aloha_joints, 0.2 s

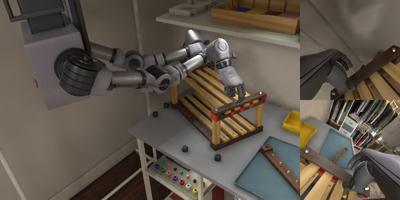R joints 58 -18 36 -48 -103 99, 657 -198 243, 1 -3 -100, -2 -100 3, 42, tips 15 18 124, 23 75 126, 5 75 125, -11 40 66, -27 38 59. L joints 55 -18 41 -49 -102 94, 653 202 242, 1 4 -100, -4 -100 -4, 42, tips 15 -18 124, 23 -76 125, 5 -75 125, -11 -40 66, -27 -38 59. Torso joints 689. Base. Camera -35 -1016 924, 29 79 -54, 91 -41 -11
[0.952, -0.307, 0.723, -0.864, -1.781, 1.647, 0.44, 0.015, -0.018, 0.124, 0.023, -0.076, 0.125, 0.005, -0.075, 0.125, -0.011, -0.040, 0.066, -0.027, -0.038, 0.059, 1.004, -0.306, 0.628, -0.834, -1.791, 1.734, 0.44, 0.015, 0.018, 0.124, 0.023, 0.075, 0.126, 0.005, 0.075, 0.125, -0.011, 0.040, 0.066, -0.027, 0.038, 0.059, 0.689, 0.000, 0.000, 0.000]

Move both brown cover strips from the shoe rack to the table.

[0.965, -0.307, 0.677, -0.855, -1.777, 1.678, 0.43, 0.015, -0.019, 0.124, 0.023, -0.075, 0.125, 0.005, -0.075, 0.125, -0.012, -0.040, 0.065, -0.027, -0.037, 0.059, 0.987, -0.305, 0.644, -0.839, -1.782, 1.725, 0.44, 0.015, 0.018, 0.124, 0.023, 0.074, 0.126, 0.005, 0.075, 0.125, -0.011, 0.040, 0.066, -0.028, 0.038, 0.059, 0.688, 0.000, 0.000, 0.000]
